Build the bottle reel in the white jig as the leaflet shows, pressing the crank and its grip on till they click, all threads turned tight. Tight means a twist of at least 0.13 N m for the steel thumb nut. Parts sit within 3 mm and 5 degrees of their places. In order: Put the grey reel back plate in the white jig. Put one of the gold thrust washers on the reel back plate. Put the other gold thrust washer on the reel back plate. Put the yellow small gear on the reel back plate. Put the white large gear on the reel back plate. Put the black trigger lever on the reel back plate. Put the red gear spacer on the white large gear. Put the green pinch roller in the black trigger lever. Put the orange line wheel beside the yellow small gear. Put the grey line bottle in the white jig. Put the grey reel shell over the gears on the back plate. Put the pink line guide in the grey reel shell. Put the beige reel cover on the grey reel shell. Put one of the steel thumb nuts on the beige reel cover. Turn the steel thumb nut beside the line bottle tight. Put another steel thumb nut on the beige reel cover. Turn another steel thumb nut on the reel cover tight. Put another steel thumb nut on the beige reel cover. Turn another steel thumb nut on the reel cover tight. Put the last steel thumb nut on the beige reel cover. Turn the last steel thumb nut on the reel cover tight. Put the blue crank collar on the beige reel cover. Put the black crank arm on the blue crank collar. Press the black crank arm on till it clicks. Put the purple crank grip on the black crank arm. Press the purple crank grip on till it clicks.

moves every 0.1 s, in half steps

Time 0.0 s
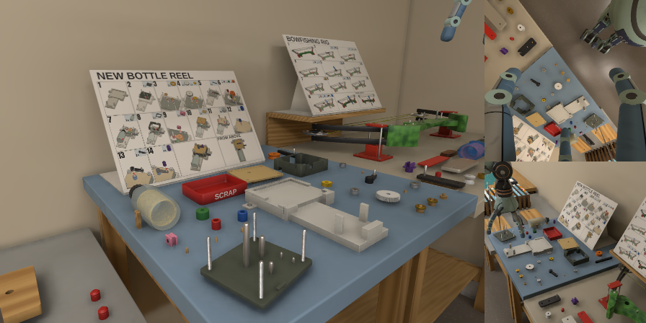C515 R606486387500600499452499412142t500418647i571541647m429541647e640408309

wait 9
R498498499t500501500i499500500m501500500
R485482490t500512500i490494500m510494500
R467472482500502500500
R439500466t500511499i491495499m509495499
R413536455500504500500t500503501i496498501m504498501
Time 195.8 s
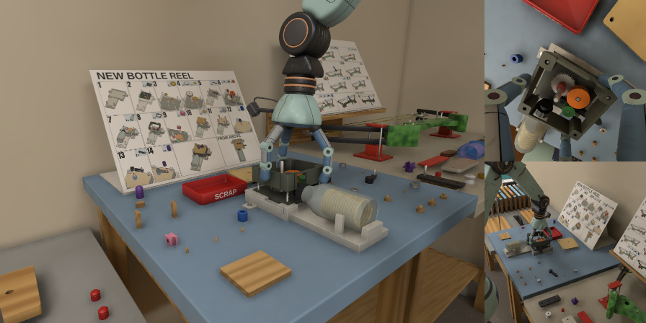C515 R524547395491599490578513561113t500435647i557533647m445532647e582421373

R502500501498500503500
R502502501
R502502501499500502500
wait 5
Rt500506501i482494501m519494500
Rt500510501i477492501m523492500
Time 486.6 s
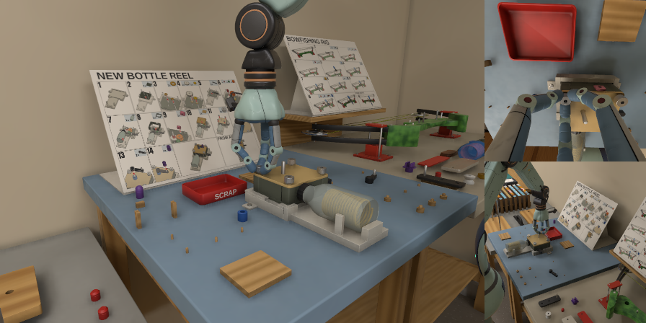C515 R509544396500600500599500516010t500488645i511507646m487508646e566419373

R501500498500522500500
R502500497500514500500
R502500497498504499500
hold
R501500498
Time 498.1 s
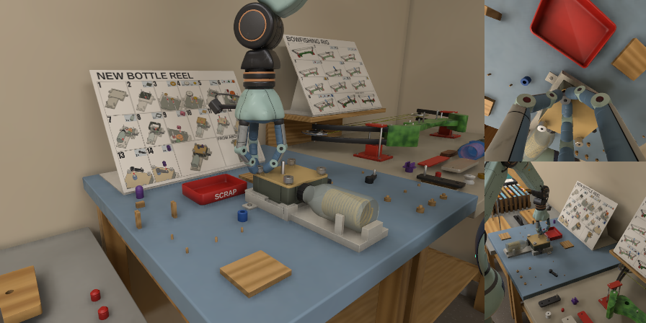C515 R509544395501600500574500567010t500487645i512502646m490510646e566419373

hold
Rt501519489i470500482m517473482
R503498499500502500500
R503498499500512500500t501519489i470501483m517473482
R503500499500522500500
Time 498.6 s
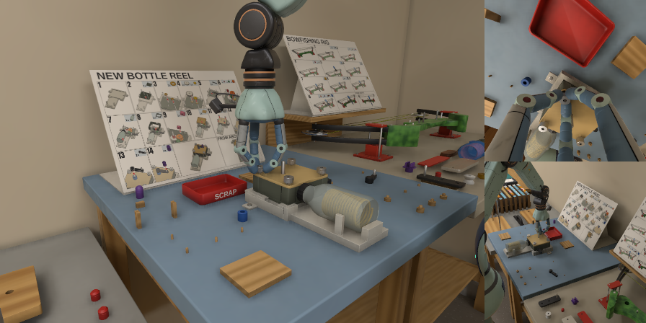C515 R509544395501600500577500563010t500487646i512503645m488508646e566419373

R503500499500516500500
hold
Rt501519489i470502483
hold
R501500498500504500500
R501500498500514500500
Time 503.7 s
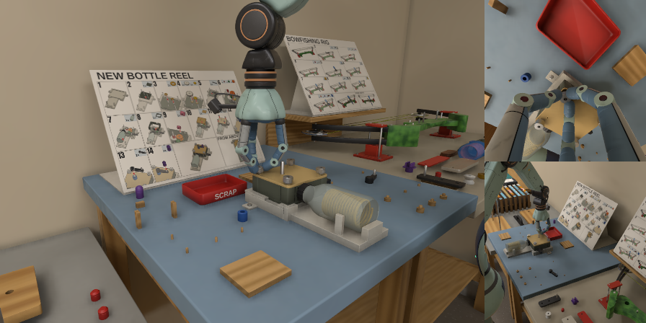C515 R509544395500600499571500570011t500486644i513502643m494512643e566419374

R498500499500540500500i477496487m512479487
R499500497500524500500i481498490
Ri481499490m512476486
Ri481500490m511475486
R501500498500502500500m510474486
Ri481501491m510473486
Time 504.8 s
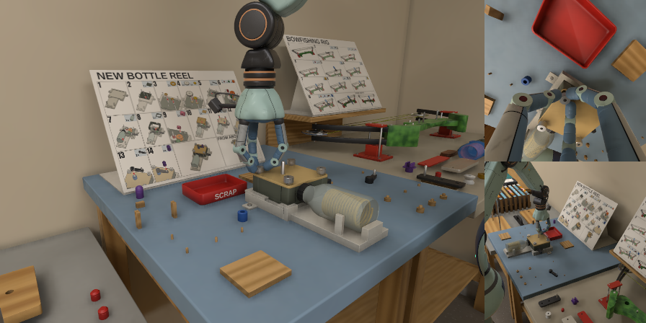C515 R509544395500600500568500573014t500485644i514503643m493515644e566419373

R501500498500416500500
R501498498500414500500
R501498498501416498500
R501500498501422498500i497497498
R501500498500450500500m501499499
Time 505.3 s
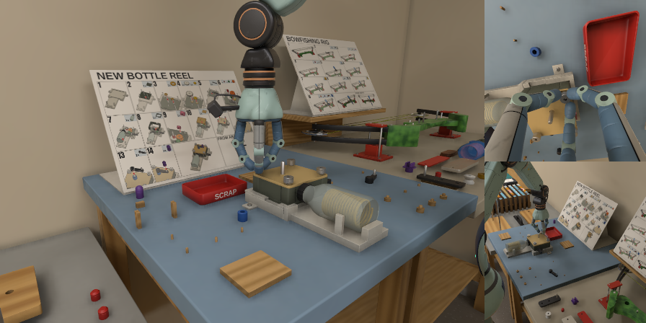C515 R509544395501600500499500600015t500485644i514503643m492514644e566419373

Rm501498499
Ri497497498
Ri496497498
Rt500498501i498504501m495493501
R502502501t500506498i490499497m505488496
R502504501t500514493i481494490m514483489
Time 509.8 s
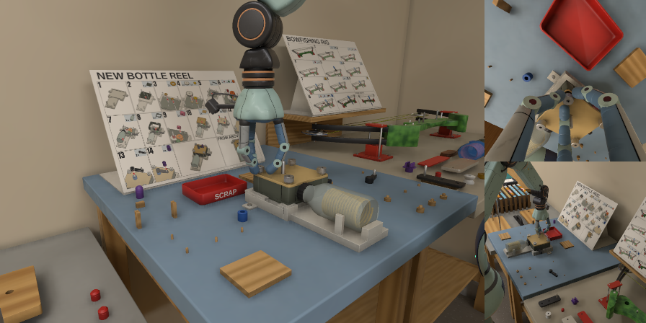C515 R509544394501600499566500575019t500492647i518511647m479510647e566419373

R506490506
R507488504
R507488504m500498500
R504494505t500510495
hold
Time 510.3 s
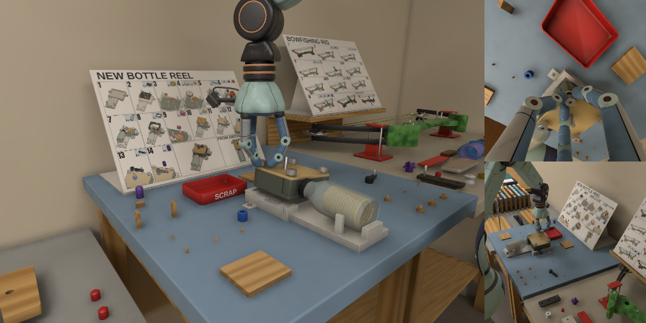C515 R509541395501600499566500575016t500495646i518511647m479510647e567418373

Rm500499500
hold
R503500502t500506496
R502494504t500502499m500500501
R502488504t500499500i501501500m499501500
R502490504t500496500i503502500m497502500
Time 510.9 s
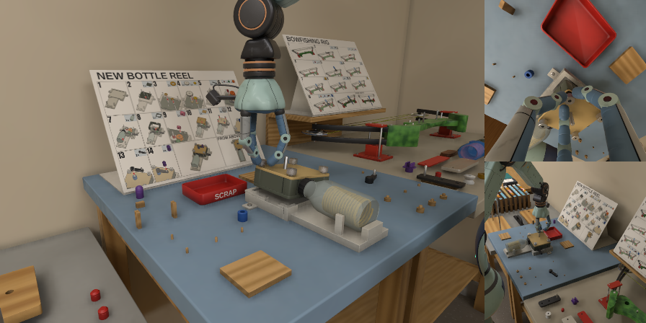C515 R509540395501600500566500575018t500494646i518511647m479510647e568417372

Rt500495500i505503500m495503499
Rt500486500i503501500m498502499
Rt500487501i499499500m503500500
Ri497498500m506498500
Ri497498500m505498500
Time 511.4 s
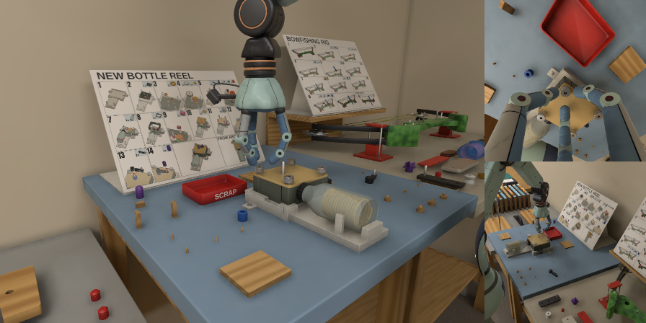C515 R509540395501600500566500575028t500480646i519512647m480511647e568417372

hold
hold
R501508498500456500500
R501516498500418500500
R500522500500426500500
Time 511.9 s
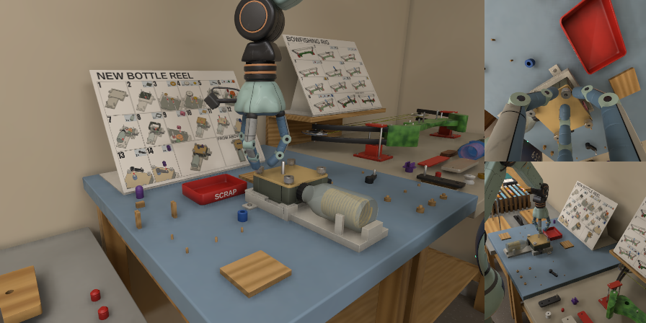C515 R510542395501600500534500594026t500479646i518511647m481510647e567418373

R499522502499454502500
R500514500499478502500
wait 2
R500500500500500500500
hold
Rt500505500i496497500m505498500
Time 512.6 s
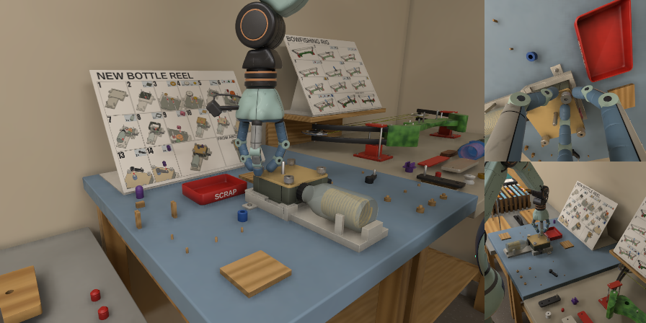C515 R510544395500600499520501598026t500479646i518511647m481510647e566419373

hold
Ri496497500m505498500
Rt500505500i495497500m505497500
Rt500505500i499500500m505497500
Rm501499499
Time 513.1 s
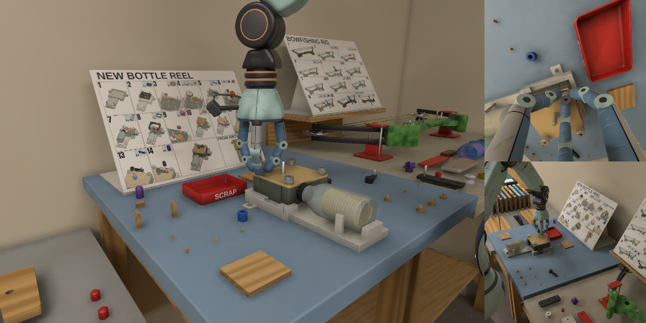C515 R510544395500600499520501598015t500486647i514508647m487508648e566419373

Rt500504498i493496496m507496496
Rt500511494i482490490m516491490
Rt500514492i478487487m520488487
Rt500514492
Ri481488488
Rt500515491i481488487m520489487
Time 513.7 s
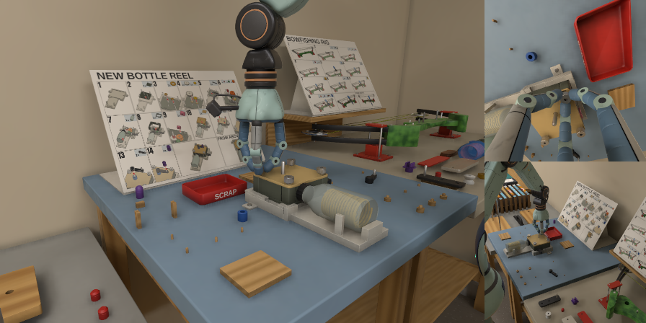C515 R510544395500600499520501598011t500487646i512508646m488507646e566419373

Ri480487487m520488487
Rm521488486
R500498500500502500500t500516491i479487486
R498498499500516500500i479486486m521487486
R498498499500530500500i478486485m521487485
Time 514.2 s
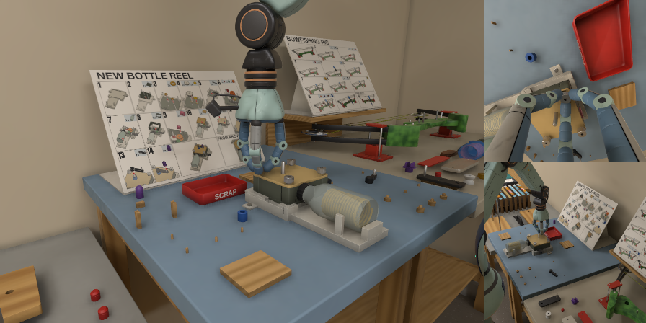C515 R509544395500600499525501597011t500487646i513507646m489508646e566419373

R500498500500534500500t500517490m522486485
R500498500500536500500i476487484
R500500500500536500500t500518490
R500500500500536500500t500518489i474488482m521486484
R500498500500538500500t500519489i472489482
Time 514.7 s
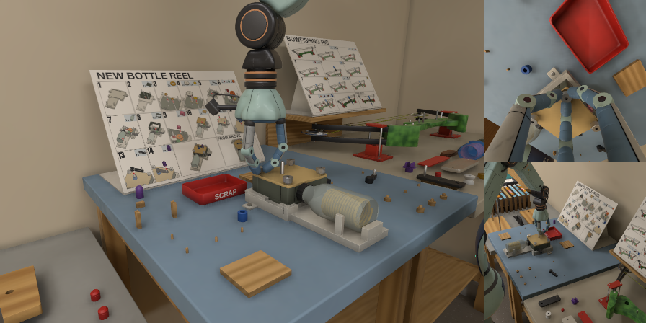C515 R510544395500600499555500583011t500487646i515504646m491507646e566419373

R499498502500538500500t500520488i471490481m521484483
R499498502500536500500i470491481m520484484
R499498502500534500500i469492481m519483485
R499498502500522500500
Ri468494480m518480484
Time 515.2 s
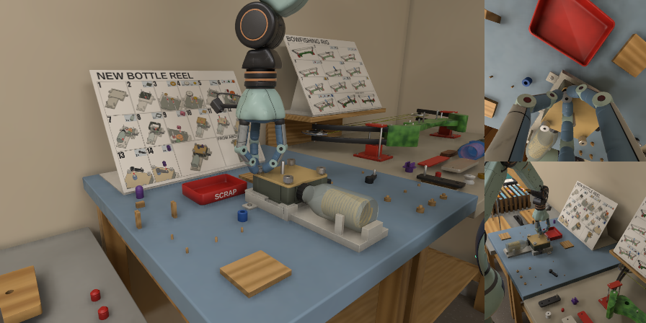C515 R509544395500600499578500563011t500488646i515502646m492510646e566419373

hold
R502500501t501519489i469496482m519478483
hold
hold
R500500500500512500500t501519489i470497483m520477482
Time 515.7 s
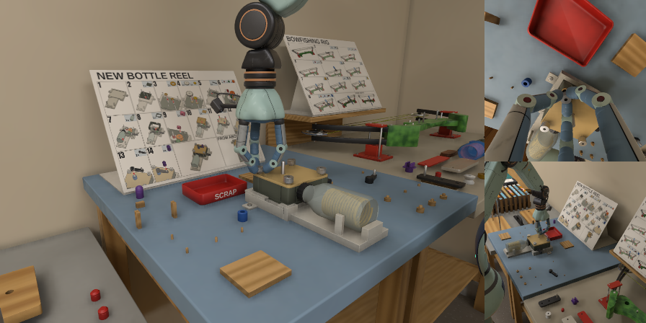C515 R509544395500600499579500562010t500488645i513502646m490509646e566419373

R501500498500524500500
R501498498500518500500t501519488i469498482m519476481
hold
Rt501519488i469500482m518475481
Rt501519489m518474481
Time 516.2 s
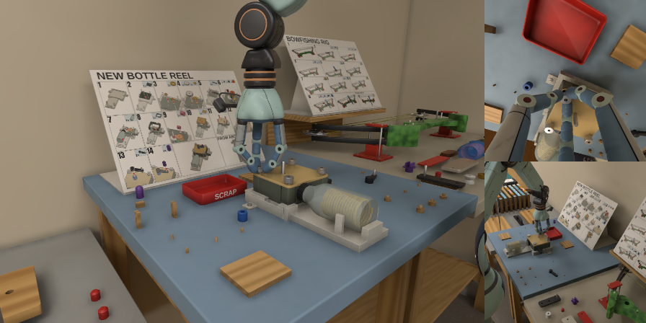C515 R509544395501600499584500554010t500488645i513502646m490510646e566419373

Rt501519489i468501482
R502500501500506500500
R503500499500518500500t501519489i468502482m518473481
R503500499500522500500t501519489
Rt501519489i468502482m518472480
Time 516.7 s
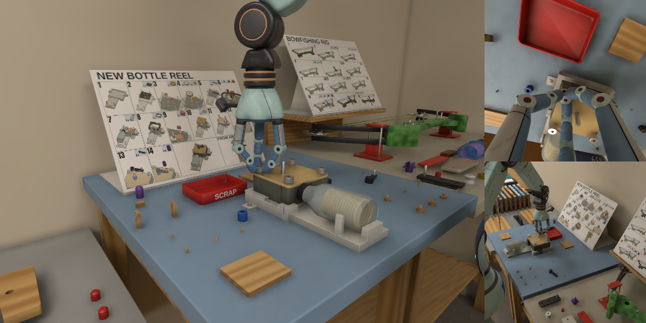C515 R509544395500600499589500545010t500488645i513503646m489509646e566419373

Rt501519489i468503482
Rt501519489
Rt501519489m518472480
R501500498500508500500t501519489
R501500498500520500500t501519489
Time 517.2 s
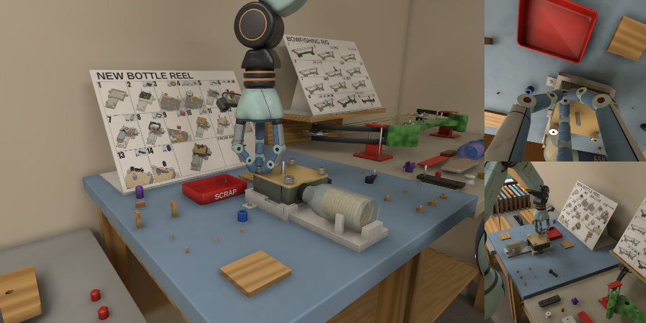C515 R509544395500600500591500541010t500488645i511506646m486506647e566419373

R504500498500522500500t501519489i470501483m521475480
Rt501519489i471499483m522476480
Rt501519489
hold
hold
R502502497500498500500t501510495i485498493m513489492
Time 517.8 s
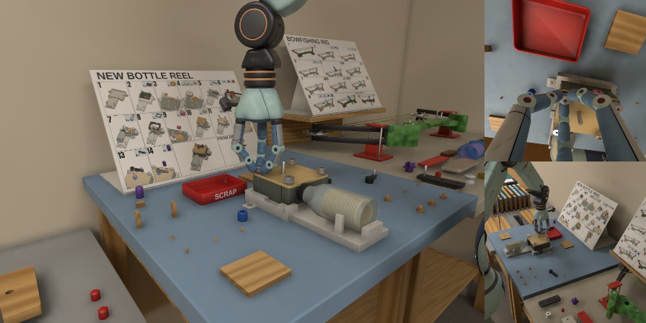C515 R509544395500600500594500535010t500488645i511506646m486506647e566419373

R502502497500496500500t500501500i499500500m501500500
Rt500498500i502501500m498501500
Rt500496500i502503500m496501500
R503500499t500490499i508507499m491504499
Rt500488500i509508500m492505500
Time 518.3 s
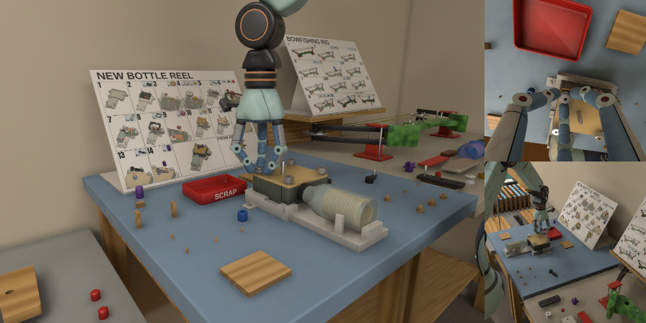C515 R510544395500600500593500536024t500480646i517510646m481509646e566419373

Rt500492501m495505500
Ri504502500
R498496499i501500500
R498476499
R497458493i499499500
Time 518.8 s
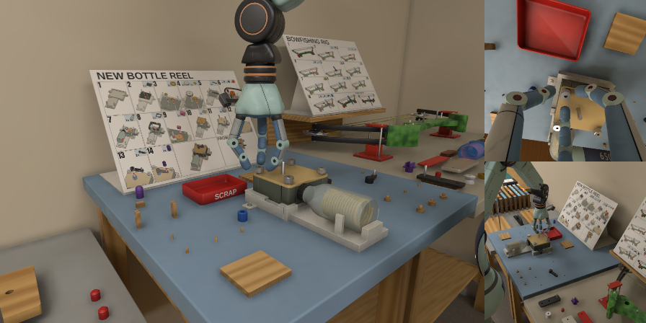C515 R509541395500600500593500536036t500474647i523513646m478513647e567418373

R488464467500502500500
R475484437500504500500
R467508418500506500500
R466524415500506500500
R476536440500504500500
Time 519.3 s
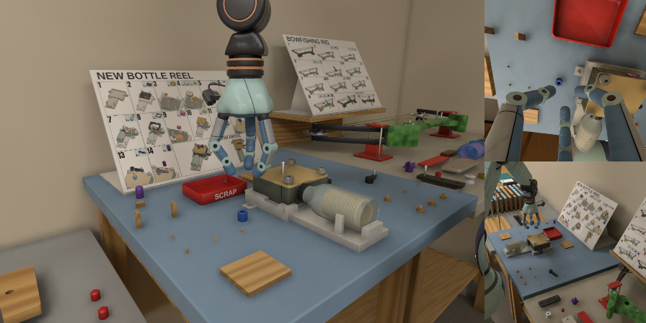C515 R502541377500600501595500532035t500474647i522513646m478513647e565417365

R487542468
R495528490499502502500
hold
hold
hold
hold
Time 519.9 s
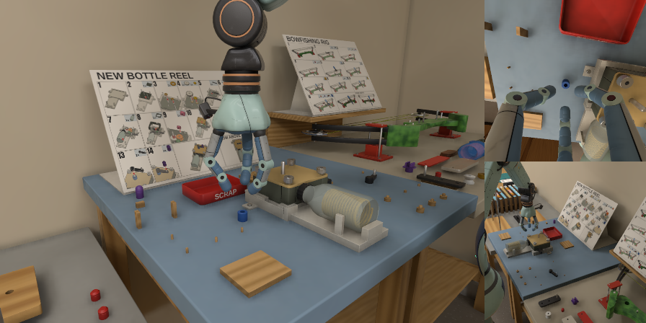C515 R501545374500600500595500531035t500474647i522513646m478513647e561420364

hold
hold
R501520498t500502499i498499499m503499499
R504540498t500504499i496498499m505497498
R503548499t500502499i499499499m502499499
R503546499t500503499i498498499m503498499
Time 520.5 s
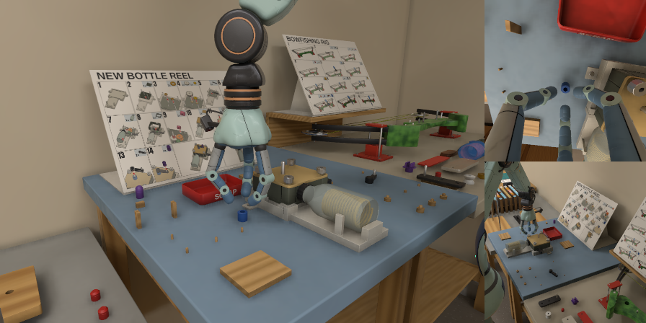C515 R501551374500600500595500531029t500477646i520512646m480511646e558423365

R501540498t500499501i502501501m498501501
R500530500t500502500i498499500m502499500
R500516500
Ri497498499m503498499
R500500500t500499501i501501501m498501501
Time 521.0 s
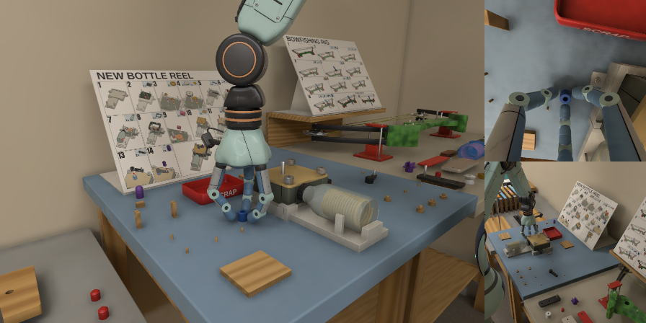C515 R502559374500600500595500531026t500478646i518511646m482510646e554427365

Rt500498501
Rt500503500i498499501m502499501
Rt500505500
Ri496498500m504498500
Rt500504500i496498500m504498500
Rt500505500i496498500m504498500
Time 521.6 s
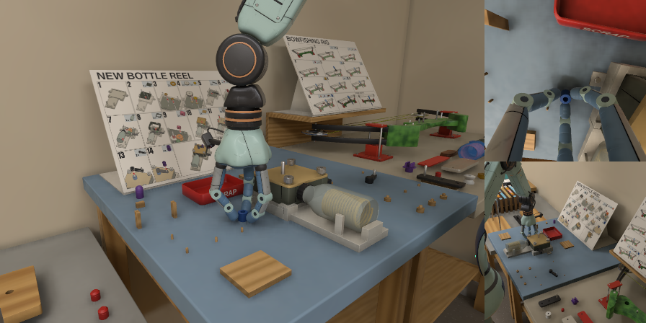C515 R502559374500600500595500531018t500484646i515509646m485509647e554427365

Ri496498500m504498500
Rt500505500i496497500m504497500
Rt500502499i497498498m503498498
Rt500503498i496497497m505497497
Ri496498497
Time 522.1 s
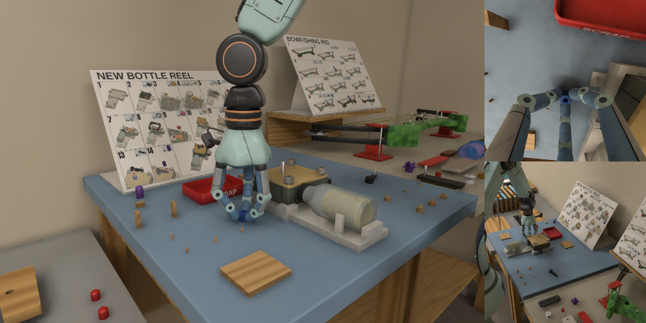C515 R502559374500600500595500531014t500486647i513508646m487508647e554427365

Ri497498498m504498498
hold
hold
R500476500
R502452504
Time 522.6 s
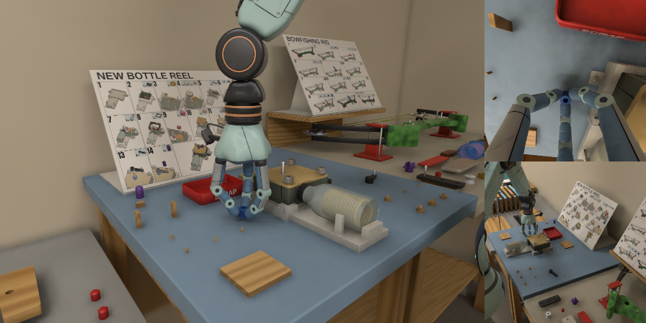C515 R501555374500600500595500531014t500486646i513508646m487508647e555426365

R515440514
R527438529
R544436546
R557438559
R561440564499500497500
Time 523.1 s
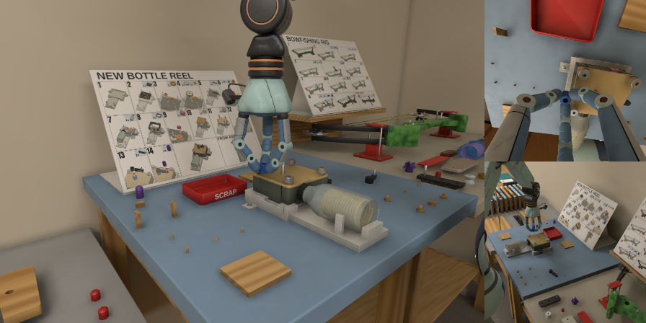C515 R511540384499600500595501531014t500486646i513508646m487508647e570414367

R557446559
R541476544
R525508528
R510514514
Ri496499499m503497498
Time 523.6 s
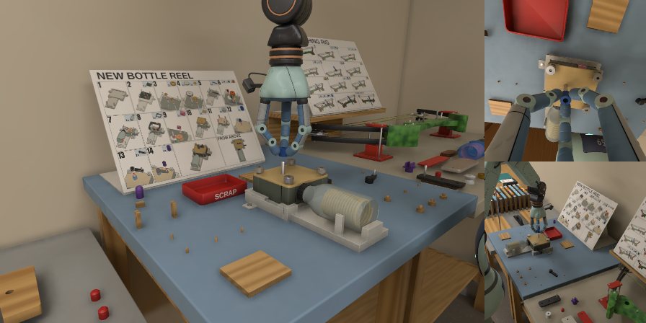C515 R521535394500600500595500531014t500486646i513508646m487508647e577410370

R501502498
hold
R500500500
hold
hold
hold
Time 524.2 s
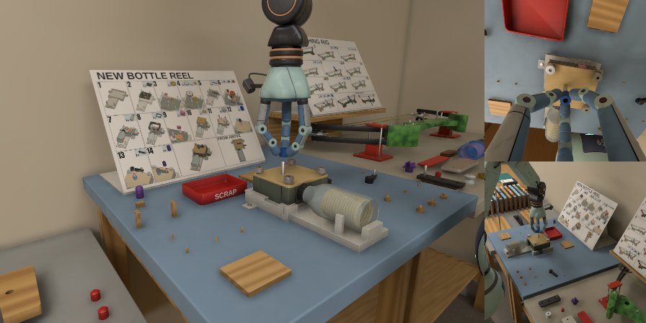C515 R521535394500600500595500531014t500486646i513508646m486507646e577411370

R497508501
R497516501
R497518501
R500516500
hold
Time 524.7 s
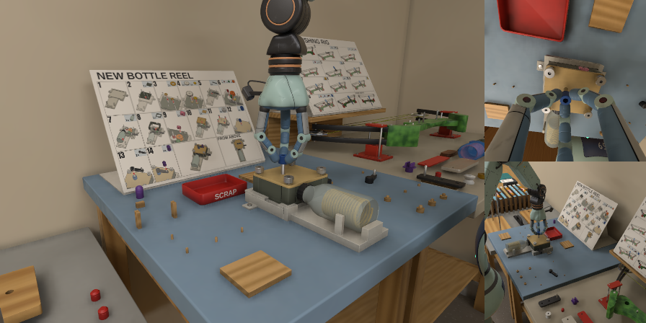C515 R520539394501600500595500531014t500486646i513508646m486507646e575412371

R500502500m505498498
hold
hold
R500520500
R500536500
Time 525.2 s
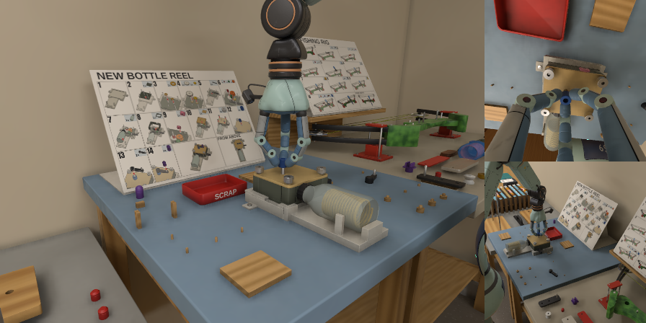C515 R520542394500600500595500531014t500486646i513508646m487508646e574413372

R500528500
hold
hold
hold
Rt500502499i498498498m503498498
Rt500501500i499499500m501499500
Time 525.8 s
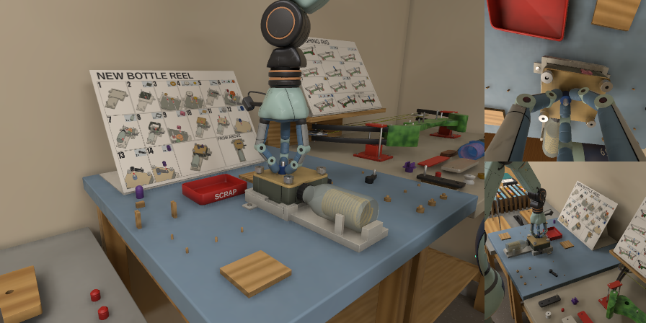C515 R520544394500600500595500531014t500486646i513508646m487508647e572414373

Rt500499500i501501500m499501500
Rt500497500i503502500m497502500
Rt500496500i503502500m497502500
hold
Rt500497500
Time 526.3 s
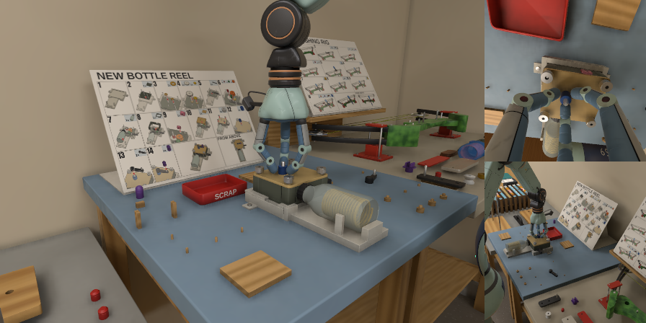C515 R520544394500600500595500531022t500482647i516510647m483510647e572414373

Ri501500500
hold
hold
R500474500t500495500i504502500m496502500
R503450502500498500500
R523448512500492500500i504502500
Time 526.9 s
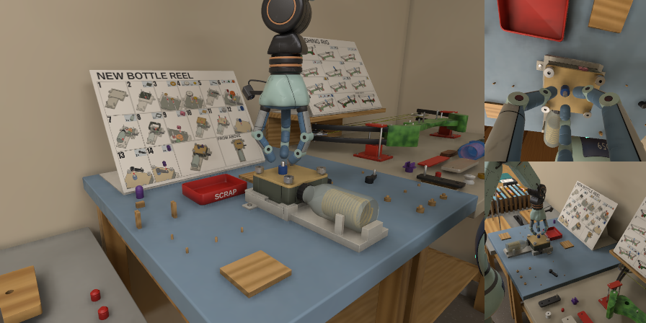C515 R521537395500600500595500533030t500476646i520512647m480511647e575412371

R546460524500484500500
R573484541500476500500
R594506554500470500500
R603516557501466498500
R605518559501464498500
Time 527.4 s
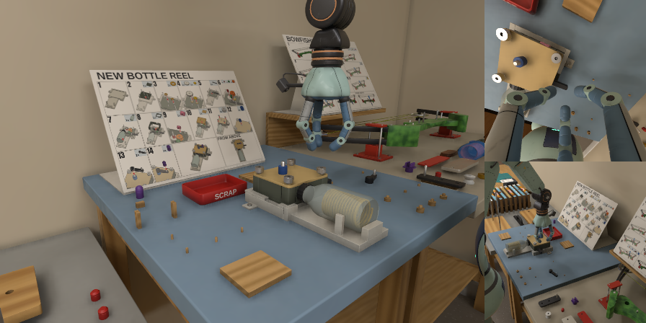C515 R544536407500600500583501556032t500476646i521512647m479512647e588406373

R603518557501466498500
R605518559501466498500
R604518556501464498500
R596522553501468498500
R570532539501476498500
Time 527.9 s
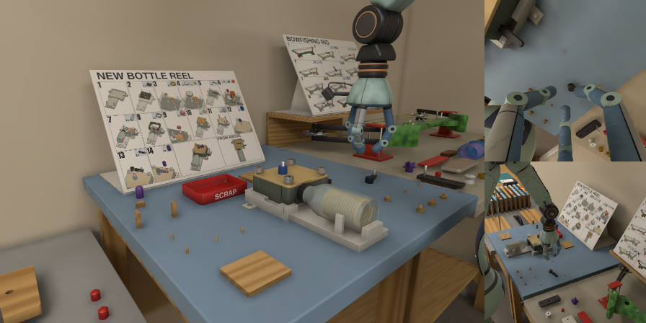C515 R572541422499600499562501579032t500476646i521512647m479512647e598406380

R540542523501486498500
R515530510
hold
hold
hold
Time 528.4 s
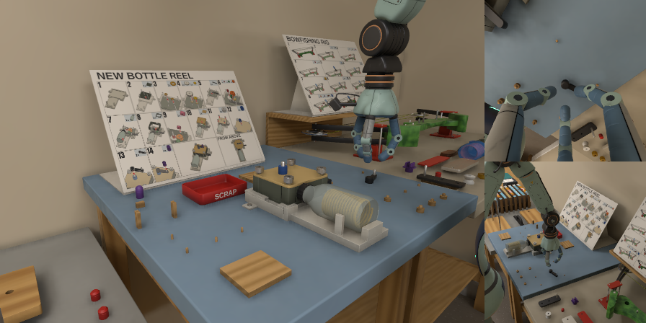C515 R575546423500600499559501581033t500476646i521512647m479512647e597408385

hold
hold
hold
R503520499
R506540499
R504548500
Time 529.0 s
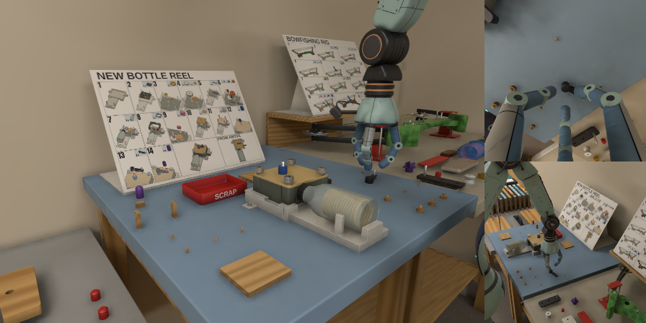C515 R576551423500600499559501581033t500476646i521512647m479512647e595410389

R502546501503498499500
R501540498
R501530498500500500500
R500514500
hold
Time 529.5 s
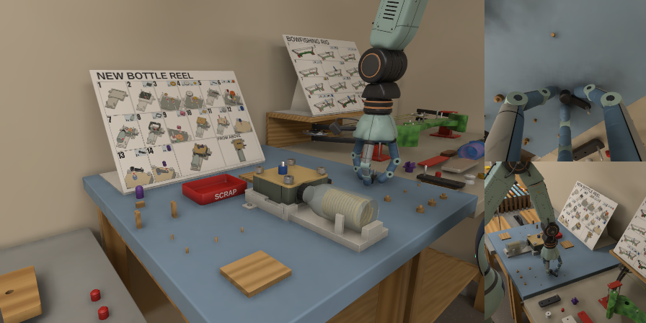C515 R576559423500600500558500581033t500476646i521512647m479512647e591416395

R500500500
hold
Rt500505500i496497500m505497500
hold
Ri496497500
Rt500505500i495498500m505497500
Ri495498500m505497500
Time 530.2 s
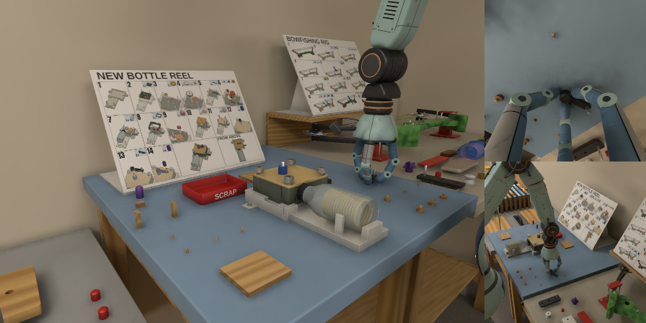C515 R576559423500600500558500581022t500481646i517509647m484509647e591415395

Rt500505500i495498500m505497500
Rt500505500i495497500m505497500
Rt500501500i498498499m502499499
Rt500504497i493496496m507496496
Rt500507495i489493493m511494493
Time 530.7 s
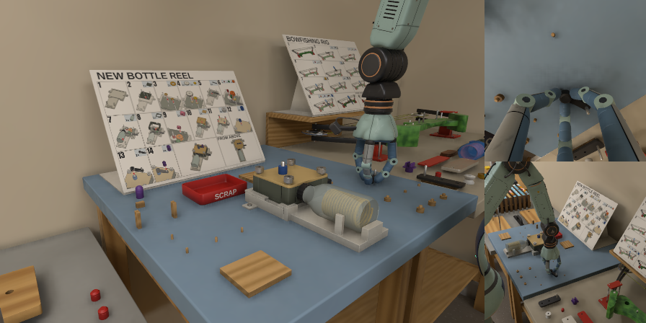C515 R576559423500600500558500581015t500484647i514508647m487507647e591415395

Rt500508496i490494494m510495494
hold
hold
R498474499
R492448497
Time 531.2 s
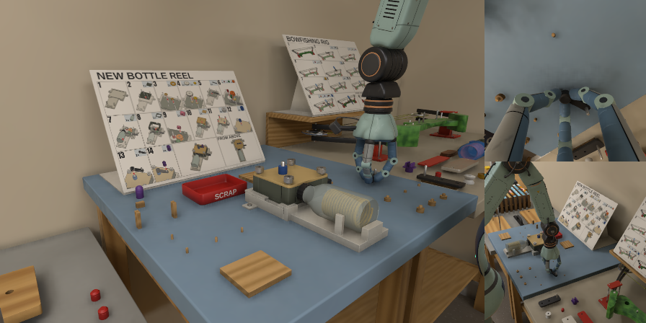C515 R576559423500600500558500581014t500484646i513508646m488506646e592414394

R470442484500504500500
R443448467500508500500
R419456456500510500500
R406462451499512502500
R401466447497514501500
